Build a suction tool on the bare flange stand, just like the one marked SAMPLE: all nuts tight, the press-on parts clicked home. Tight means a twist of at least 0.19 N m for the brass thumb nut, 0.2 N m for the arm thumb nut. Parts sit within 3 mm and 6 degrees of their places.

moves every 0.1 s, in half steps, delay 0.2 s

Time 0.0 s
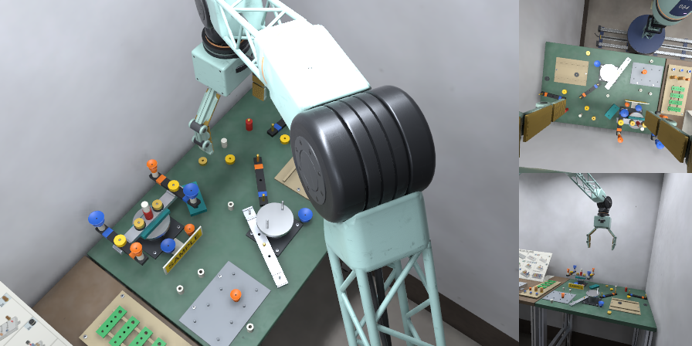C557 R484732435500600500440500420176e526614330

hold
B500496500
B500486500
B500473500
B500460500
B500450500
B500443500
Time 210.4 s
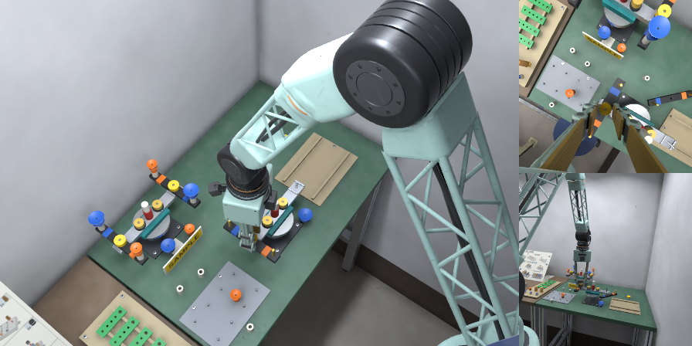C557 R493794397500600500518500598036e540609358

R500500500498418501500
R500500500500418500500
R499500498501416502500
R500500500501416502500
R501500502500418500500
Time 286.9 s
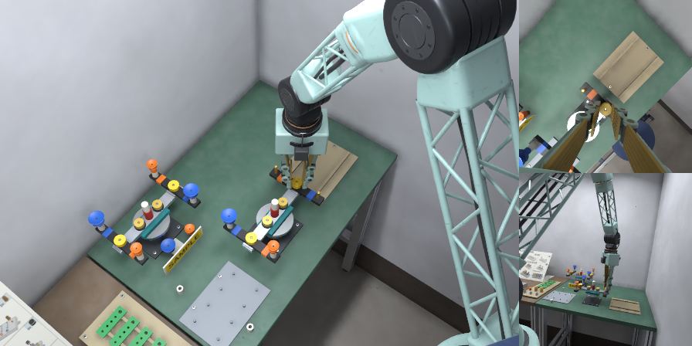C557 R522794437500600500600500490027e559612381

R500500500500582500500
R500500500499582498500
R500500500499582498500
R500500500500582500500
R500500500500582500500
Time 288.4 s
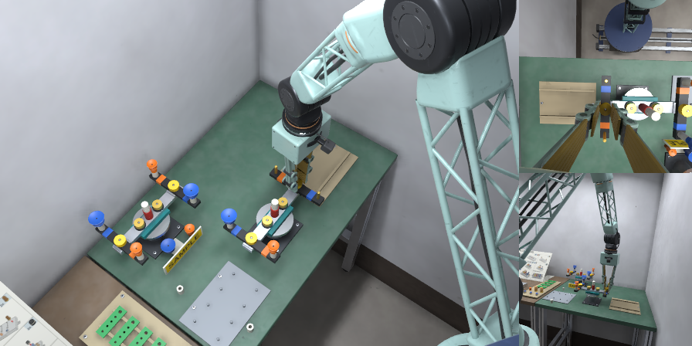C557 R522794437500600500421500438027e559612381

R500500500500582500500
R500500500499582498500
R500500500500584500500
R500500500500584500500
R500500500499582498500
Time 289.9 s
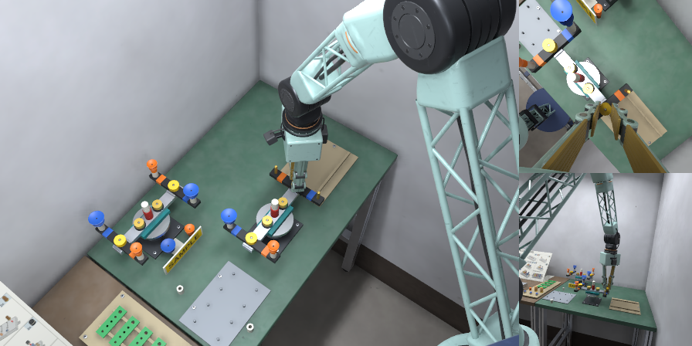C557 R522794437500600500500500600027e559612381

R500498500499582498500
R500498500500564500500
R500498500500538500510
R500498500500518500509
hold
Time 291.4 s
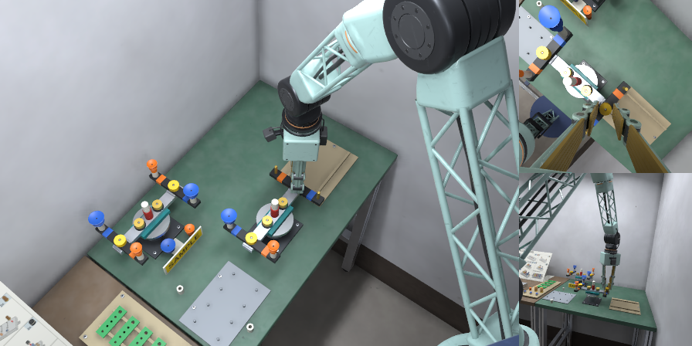C557 R522794437500600499489501599036e559612381

R500500500500418500500
R500500500500418500500
R500500500500418500500
R500500500500418500500
R500500500500416500500
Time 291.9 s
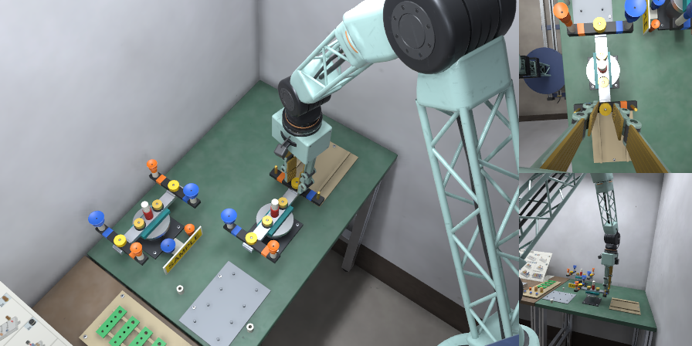C557 R522794437500600499428500569036e559612381

R500500500500416500500
R500500500500418500500
R500500500500418500500
R500500500500418500500
R500500500498418501500
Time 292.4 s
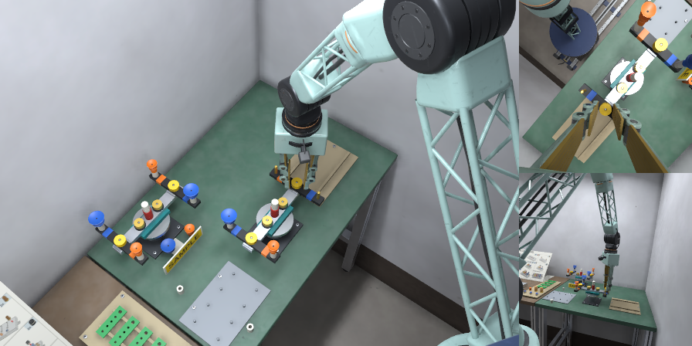C557 R522794437500600499400500500036e559612381

R500500500498418501500
R500500500501418502500
R500500500501418502500
R500500500500418500500
R500500500500418500500
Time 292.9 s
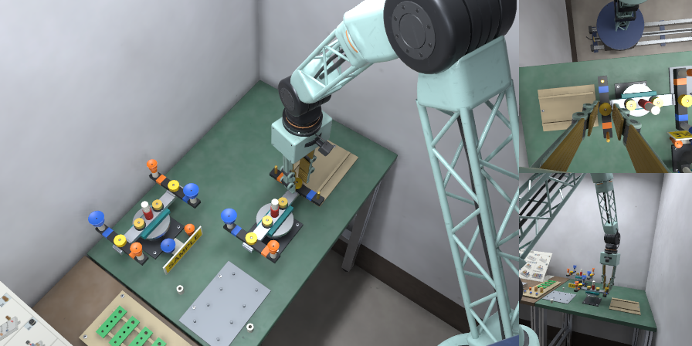C557 R522794437500600499434499425036e559612381

R500500500500418500500
R500500500500418500500
R500500500500418500500
R500498500501416502500
R500500500501416502500
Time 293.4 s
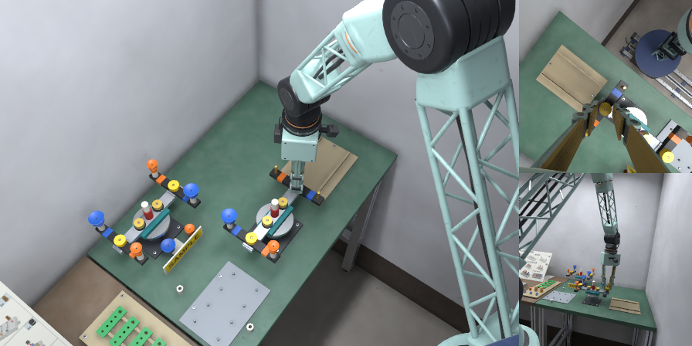C557 R522794437500600499496499400036e558612381

R500500500500418500500
R500500500500418500500
R500500500500418500500
R500500500500418500500
R500500500500418500500
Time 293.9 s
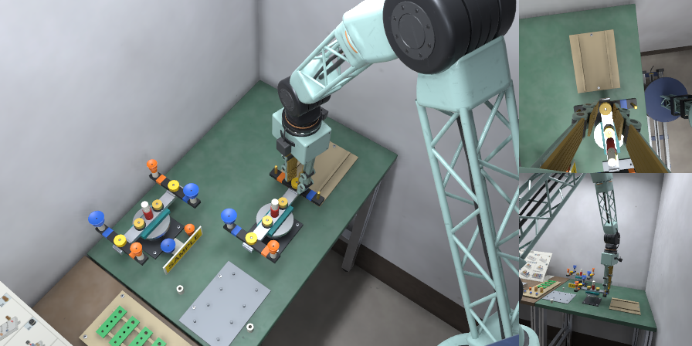C557 R522794437500600500573500431036e559612381

R500500500500418500500
R500500500498418501500
R500500500498432501500
R500500500501456502500
R500500500501478502500
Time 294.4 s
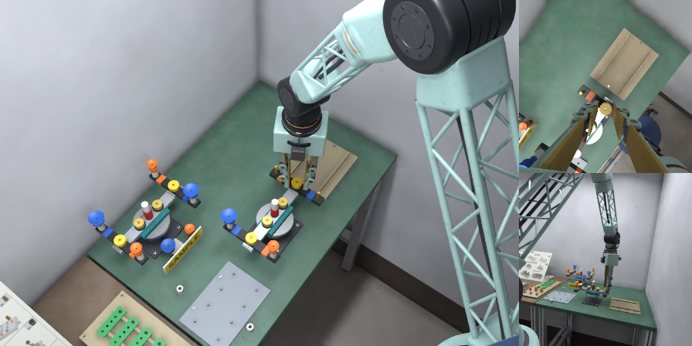C557 R522794437500600499600500497036e559612381

hold
hold
R500500500500502500485
R500500500
hold
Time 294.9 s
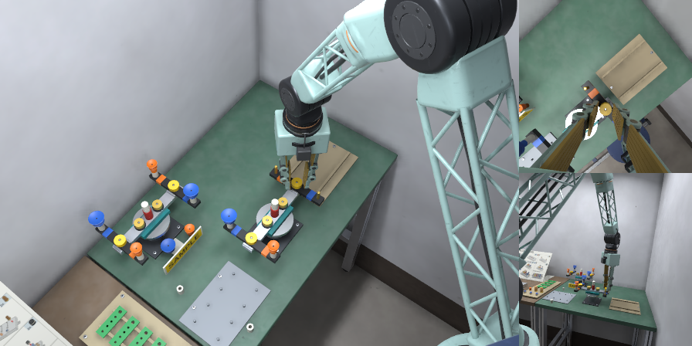C557 R522794437500600499600501507036e559612381

hold
hold
hold
R500500500500534500500
R500500500499568498500
R500500500499582498500
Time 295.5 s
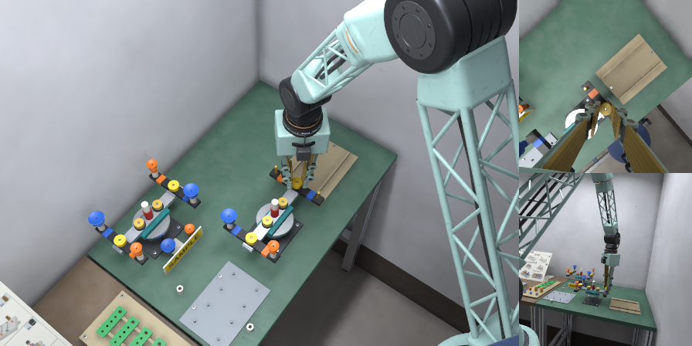C557 R522794437499600500600501504027e559612381

R500500500499582498500
R500500500499582498500
R500500500499582498500
R500500500499582498500
R500500500499582498500
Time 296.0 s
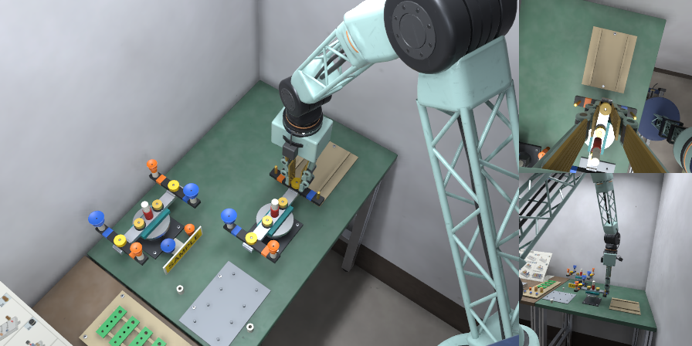C557 R522794437499600500576500435027e559612381

R500500500499584498500
R500500500499584498500
R500498500499582498500
R500498500499582498500
R500498500500582500500
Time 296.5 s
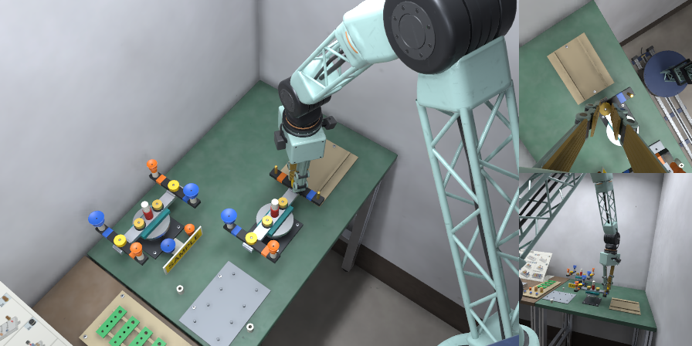C557 R522794437500600500509500400027e558612381

R500498500500584500500
R500498500500584500500
R500498500500582500500
R500498500500582500500
R500498500500582500500
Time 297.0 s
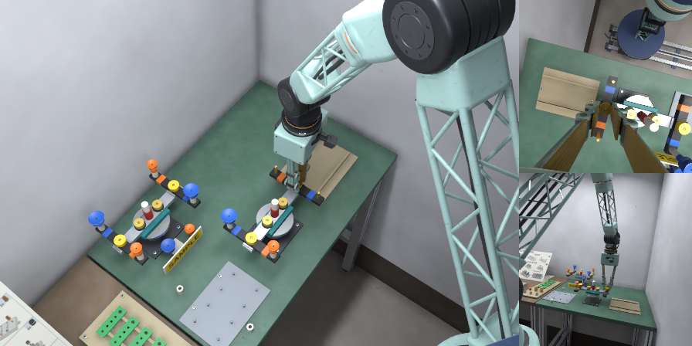C557 R522794437500600500437500422027e558612381

R500498500500582500500
R500498500500582500500
R500498500500584500500
R500498500500584500500
R500498500500582500500
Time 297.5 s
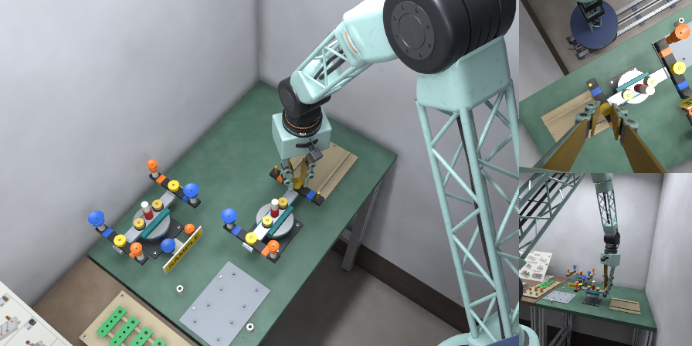C557 R522794437500600500402500480027e559612381

R500498500499582498500
R500498500499582498500
R500498500500582500500
R500498500500582500500
R500498500499582498500
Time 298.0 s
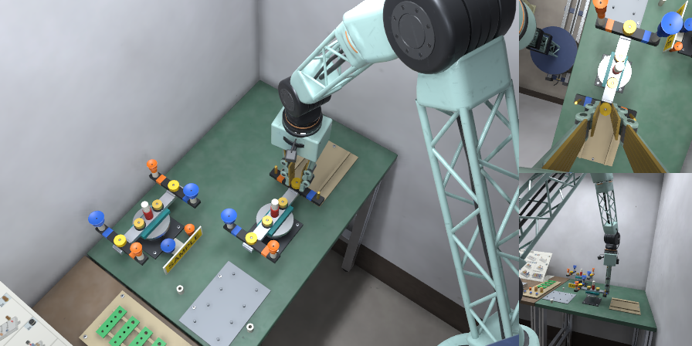C557 R522794437500600499416500554027e559612381

R500498500499584498500
R500498500499584498500
R500498500500582500500
R500498500500582500500
R500498500500582500500
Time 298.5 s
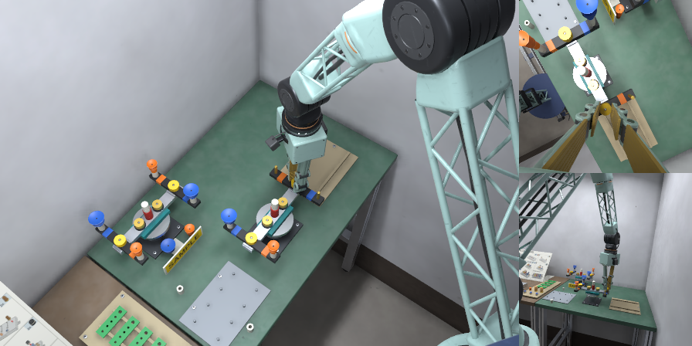C557 R522794437500600500477500597027e558612381

R500498500500584500500
R500498500500582500500
R500498500500562500500
R500498500500538500510
R500498500500518500509
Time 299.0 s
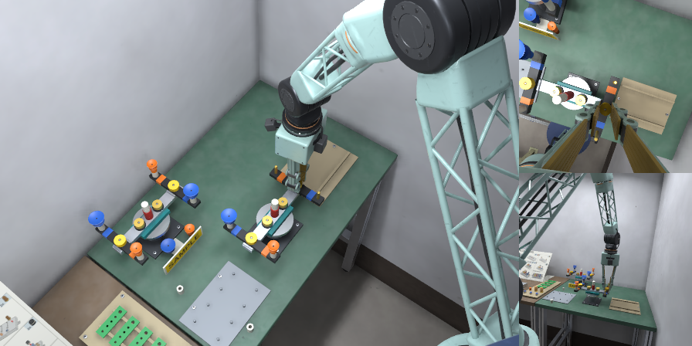C557 R522794437500600500556500583027e559612381

hold
hold
hold
R500500500500472500500
R500500500500440500500
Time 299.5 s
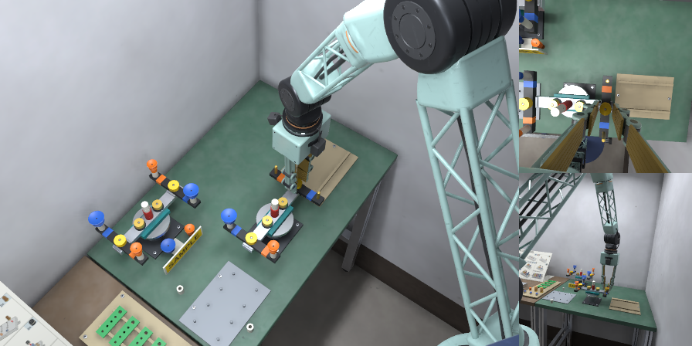C557 R522794437500600500565500576036e559612381

R500500500500420500500
R500500500500416500500
R500500500500418500500
R500500500500418500500
R500500500500416500500
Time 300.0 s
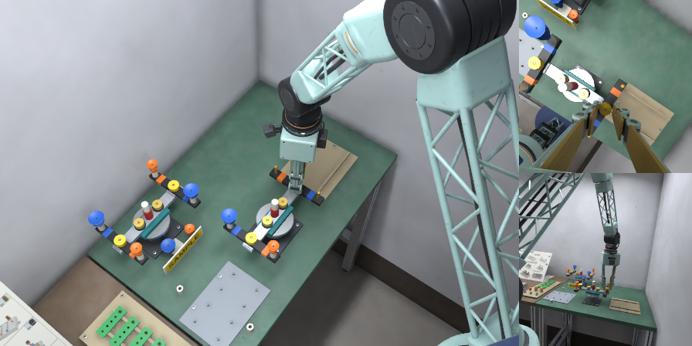C557 R522794437500600500512500599036e559612381

R500500500498416501500
R500500500498418501500
R500500500500418500500
R500500500501418502500
R500500500501418502500
